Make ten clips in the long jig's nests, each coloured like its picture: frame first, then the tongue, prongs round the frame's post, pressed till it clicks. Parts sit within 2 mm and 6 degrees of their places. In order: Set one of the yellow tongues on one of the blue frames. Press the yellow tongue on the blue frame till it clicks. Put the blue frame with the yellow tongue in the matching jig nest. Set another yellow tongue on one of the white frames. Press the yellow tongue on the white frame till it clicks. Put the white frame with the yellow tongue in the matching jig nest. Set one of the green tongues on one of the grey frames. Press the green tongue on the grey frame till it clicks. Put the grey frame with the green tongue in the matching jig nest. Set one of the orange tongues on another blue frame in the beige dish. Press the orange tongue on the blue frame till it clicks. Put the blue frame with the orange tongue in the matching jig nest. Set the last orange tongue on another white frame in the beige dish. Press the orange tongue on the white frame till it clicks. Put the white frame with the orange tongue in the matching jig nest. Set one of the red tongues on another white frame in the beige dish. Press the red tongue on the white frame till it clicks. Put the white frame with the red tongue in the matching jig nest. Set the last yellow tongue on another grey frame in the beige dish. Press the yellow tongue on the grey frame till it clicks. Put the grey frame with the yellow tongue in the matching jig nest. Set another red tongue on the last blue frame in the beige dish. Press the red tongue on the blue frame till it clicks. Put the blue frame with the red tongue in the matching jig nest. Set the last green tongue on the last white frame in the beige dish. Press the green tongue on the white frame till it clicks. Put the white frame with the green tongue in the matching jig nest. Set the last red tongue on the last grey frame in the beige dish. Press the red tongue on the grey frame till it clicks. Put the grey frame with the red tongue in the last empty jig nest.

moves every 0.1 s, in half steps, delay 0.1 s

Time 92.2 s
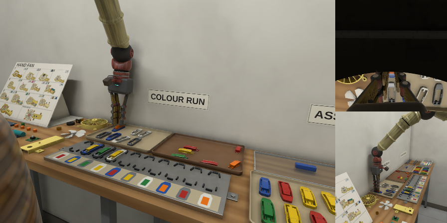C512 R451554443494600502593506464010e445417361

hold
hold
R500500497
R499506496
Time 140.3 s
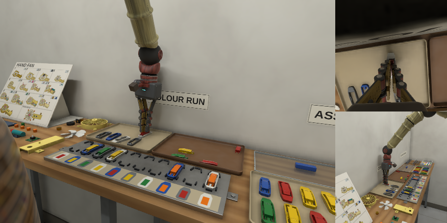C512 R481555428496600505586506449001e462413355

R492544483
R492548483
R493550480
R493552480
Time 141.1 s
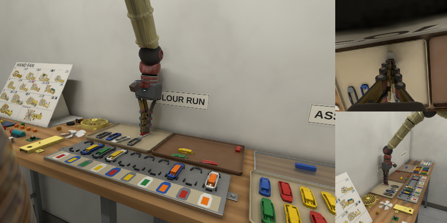C512 R481555428495600505586507449000e462413355

hold
R492542483
R495532486
R494522489
R497514492497500502507
R496506495498500501500
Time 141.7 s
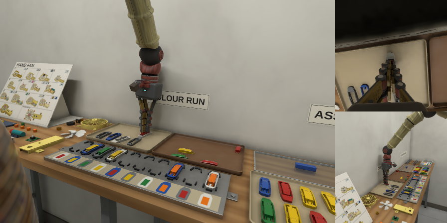C512 R482555428495600504586507449000e462413355

R498498497
R496490498
R498482497
R499482496
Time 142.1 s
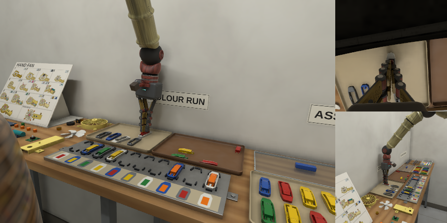C512 R481555428494600503586506449005e462412354

hold
hold
hold
hold
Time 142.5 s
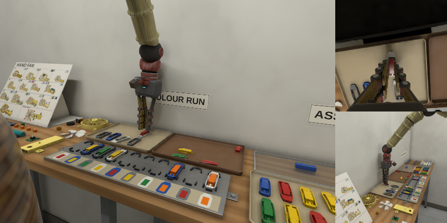C512 R481553428494600503586507449013e462411354

hold
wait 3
R502496496
hold
hold
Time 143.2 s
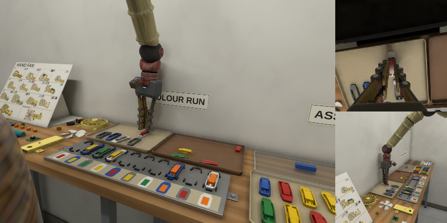C512 R481553428494600503586507449013e462410353

hold
R503498498500500500494
R503500498
R502502496
R500504497
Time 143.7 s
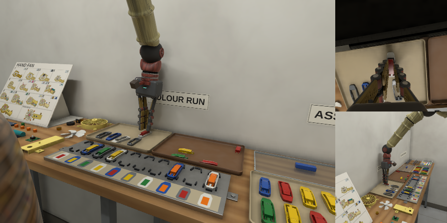C512 R481554428494600503586507449009e462411354

R500502497
R500500497
R500502497
R499506496
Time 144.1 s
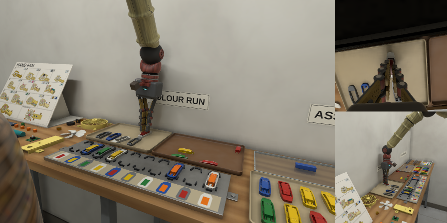C512 R481555428494600503586507449004e462412354

R498510494
R497516492
R496522491
R494528489
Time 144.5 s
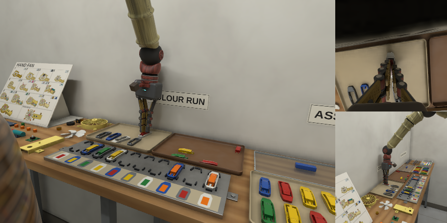C512 R481555427495600504586507449002e462412354

R495534486
R495538484
R497540482
R497544480
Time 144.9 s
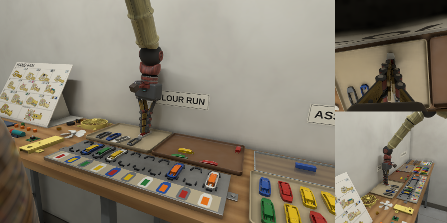C512 R481556428495600505586507449000e462413355

R496546478496500501497
R497542480
hold
hold
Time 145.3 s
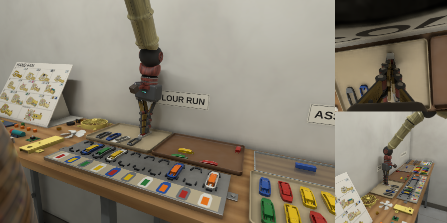C512 R481557427495600506586507449000e462414355

hold
hold
hold
R498532484
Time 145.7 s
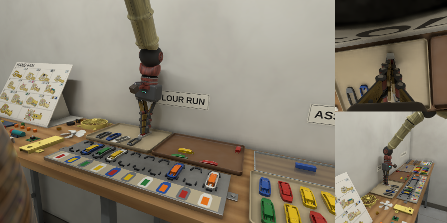C512 R481557427495600505586507449000e462414355

R499520486
R500512490
R500502493497500500528
R498494494495500494500
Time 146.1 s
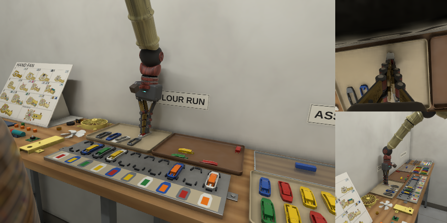C512 R481557428494600504586507449000e462413355

R498488497492500489500
R496488498494500489500
hold
R502498496
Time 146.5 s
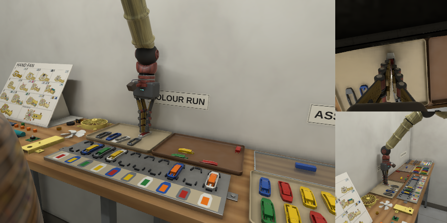C512 R481555428501600500586500449009e459412355

R503504498
R502508499
R500508497
hold
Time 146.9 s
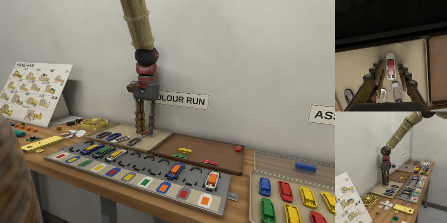C512 R481557428501600500586500449034e460414356

hold
hold
R500498497500500500483
hold
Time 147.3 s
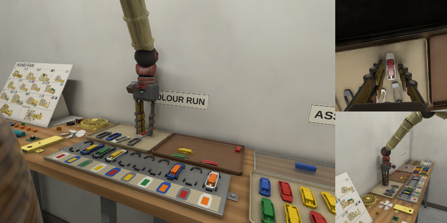C512 R481557427501600500586500449034e460414356

hold
hold
hold
hold
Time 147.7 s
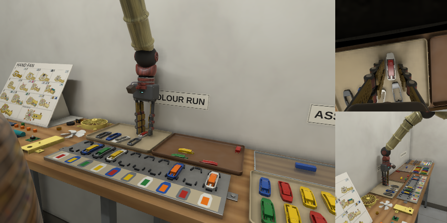C512 R481558428501600500586499449026e460414356

hold
hold
hold
hold
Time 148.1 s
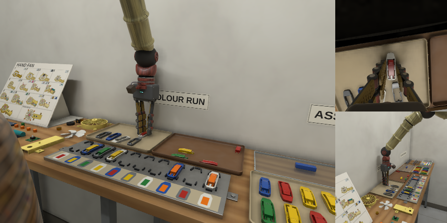C512 R481558428501600500586499449023e460414356

R502496499500500500490
hold
R500496497
hold
hold
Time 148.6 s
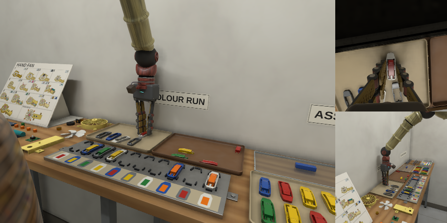C512 R481558428501600500586499449022e459414356

hold
R500478497
R499460496
R485458486
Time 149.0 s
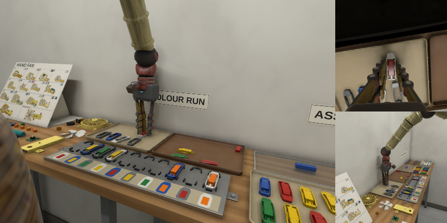C512 R481557427501600500586499449022e459413356

R467472470497498502500
R443480450497496502500
R423480438497494502500
R407484422495494504500
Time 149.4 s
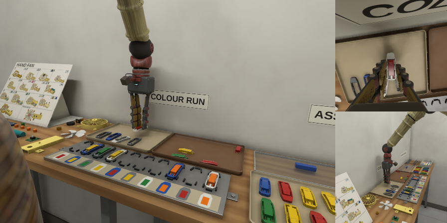C512 R472550421500600499587500450022e453403350

R399488416492492503500
R395496414492492503500
R396502415494492505500
R406508421494494505500
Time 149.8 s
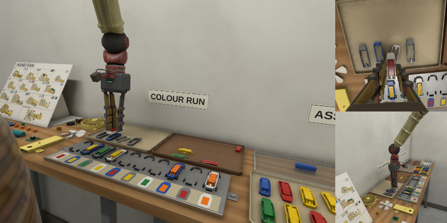C512 R454548406499600496589499455022e445396346

R418512431495494504500
R439512448
R459512466498498504500
R481506482
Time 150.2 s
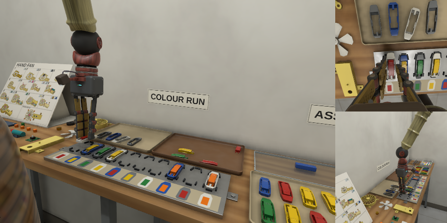C512 R436551393498600493591499458022e436393342

hold
R500496497
hold
R500498497
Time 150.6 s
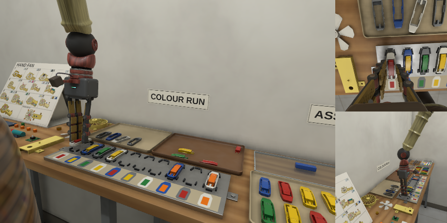C512 R434552390496600492591500458022e435393342

R500502500500498500500
R500508500
R502510499
R502508496
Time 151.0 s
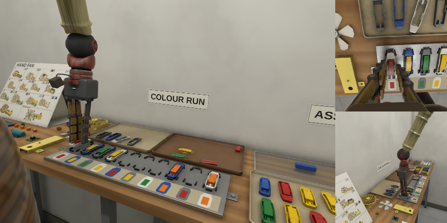C512 R434553391496600492591500459022e435394343

R502504499
R502500499502500499500
R501498502503502498500
R501498502506504498500
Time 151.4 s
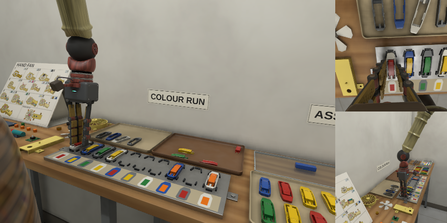C512 R434555391497600492591500459022e434395344

R500498500506502498500
R500498497506500498500
R500498497506498498500
R502498496
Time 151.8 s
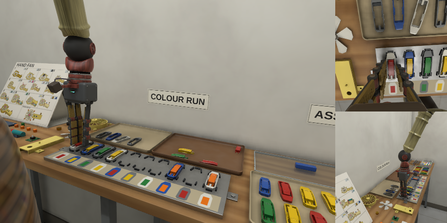C512 R434555391498600496591500458022e434395343

R502498496502496499500
R502498496502496499500
hold
R499498496504500499500
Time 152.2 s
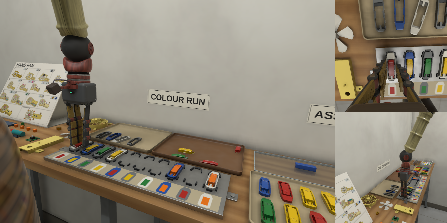C512 R434556391499600498592500460022e434395342

R499500496503502498500
hold
R500500497500502500500
hold
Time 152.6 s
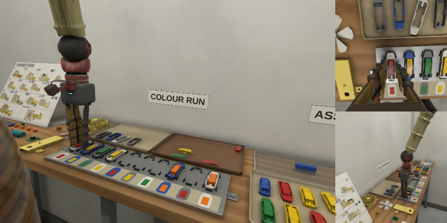C512 R434556391501600500591499459022e433394342

hold
R500496497
hold
hold
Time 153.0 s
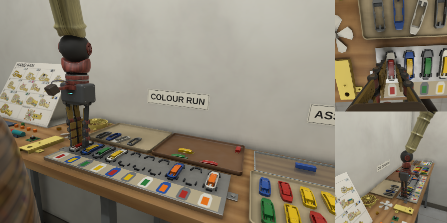C512 R434556391500600500591500459022e433394342

hold
R500496497500500500510
R500496497500500500509
hold
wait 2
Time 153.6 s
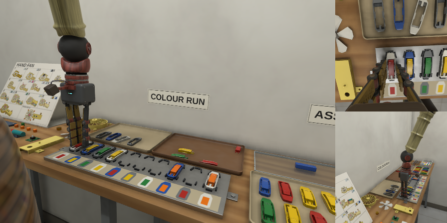C512 R434556391500600500591500459025e433394342

R502498499
R502496499
R502482499
R502464496500498500493
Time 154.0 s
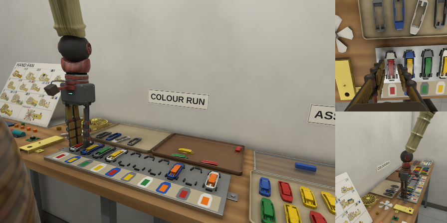C512 R434555391500600500591500459031e433394341

R515462496500492500500
R535474496500480500500
R563484498500464500500
R588486501501450502500
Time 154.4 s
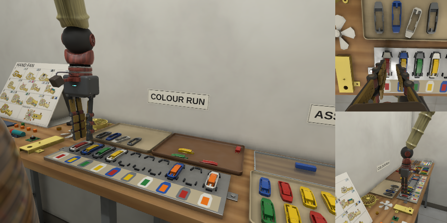C512 R438550390500600500595500468024e435390339

R610486500500440500500
R622488499500432500500
R626490498500428500500
R626494498500426500500
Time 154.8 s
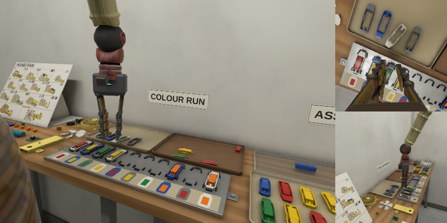C512 R464548391499600500598501518024e451390337

R627498500500426497500
R626500498500426497500
R626502501500428497500
R624506499502428499500
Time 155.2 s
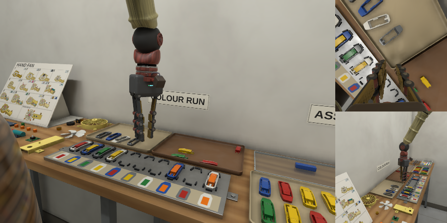C512 R491548391499600500576501565024e466393336

R617510500502432499500
R606512498500438497500
R580510497500452497500
R554510499500468497500
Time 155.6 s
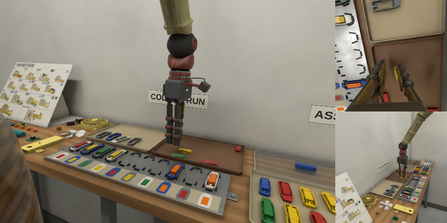C512 R511551391499600500545500590024e476398336

R526506498500482497500
hold
R500496500
hold
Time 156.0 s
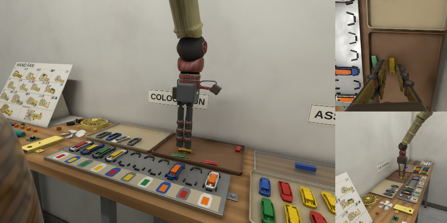C512 R516552391500600500534500594024e480401336

hold
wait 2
R497498500
hold
hold
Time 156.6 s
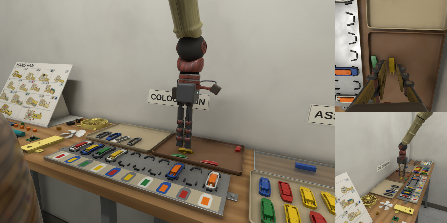C512 R516552391500600500534500594024e480401336

hold
R500506497
R500516497
R500520497
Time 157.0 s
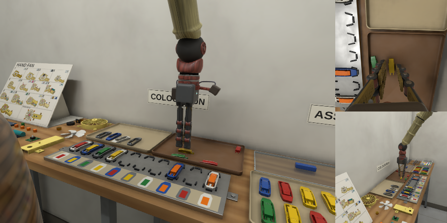C512 R516554391500600500534500594024e481402337

R499516498
R499510498
R499506498
R499502498
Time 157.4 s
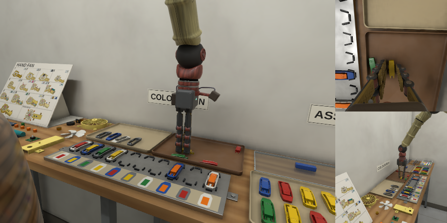C512 R516557391500600500534500594024e481404338

hold
hold
R500498497500500500484
hold
hold
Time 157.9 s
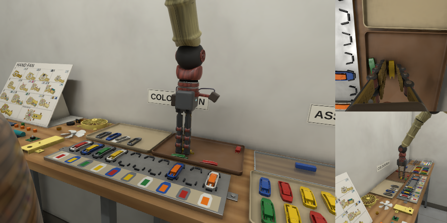C512 R516558391500600500534500594024e481405338

hold
hold
hold
hold
